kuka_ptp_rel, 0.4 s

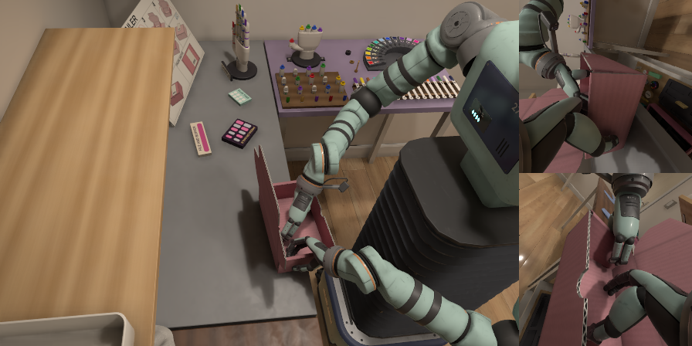R joints 32 19 -45 97 45 -73 17, 447 -5 15, 15 -9 -98, 55 83 1, 63, tips 12 2 105, 17 78 105, 4 78 105. L joints 13 25 -27 107 51 -56 -47, 460 104 32, 62 4 -78, -13 99 -6, 16, tips 13 -28 103, 17 -57 105, 4 -56 104. Torso joints 280. Base. Camera 625 476 837, -11 -62 -77, -99 11 5

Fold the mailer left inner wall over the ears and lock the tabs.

R: PTP_REL {A1 -0.06, A2 0.02, A3 -0.01, A4 0.10, A5 -0.05, A6 -0.01, A7 0.03}
R: GRIP(63.1)
L: PTP_REL {A1 1.07, A2 0.53, A3 0.27, A4 0.88, A5 2.22, A6 -3.06, A7 2.60}
L: GRIP(0.3)
